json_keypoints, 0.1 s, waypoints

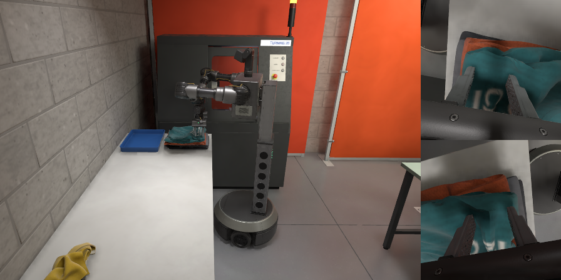R 439 -94 115, 0 0 -100, -97 -24 0, 48. L 394 106 113, 0 0 -100, 97 25 0, 48. Base. Camera -196 2080 934, 23 -89 -39, -97 -25 1
{"right": {"points": [439.0, -94.0, 234.5, 472.0, -86.0, 114.5, 406.2, -102.6, 114.5]}, "left": {"points": [393.9, 106.1, 233.5, 426.5, 114.2, 113.4, 360.8, 97.4, 113.5]}, "base": [0.0, 0.0, 0.000]}

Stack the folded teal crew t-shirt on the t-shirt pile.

{"right": {"points": [438.3, -95.0, 253.3, 471.1, -86.2, 133.3, 405.3, -102.8, 133.3]}, "left": {"points": [395.4, 107.0, 252.3, 426.2, 115.2, 131.7, 360.5, 98.4, 132.8]}, "base": [-0.8, 0.0, 0.000]}
